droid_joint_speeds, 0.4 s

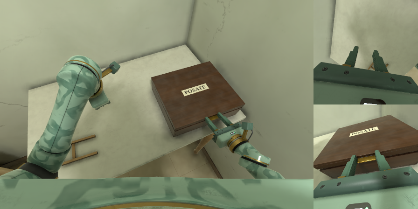R joints -22 32 -15 107 -20 -3 43, 390 -239 102, 89 33 -31, 35 -94 0, 50. L joints 19 15 -25 127 74 -162 40, 415 202 228, 40 16 -90, -76 -49 -42, 40. Torso joints 446. Base. Head 0 58. Camera 104 0 669, 53 0 -85, 0 -100 0

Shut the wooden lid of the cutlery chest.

[0.01, -0.06, 0.01, -0.07, -0.04, 0.09, -0.04, 0.60, 0.00, 0.00, 0.00, 0.00, 0.00, 0.01, 0.00, 0.63, 0.000, 0.000, 0.000, 0.000, 0.00, 0.00]
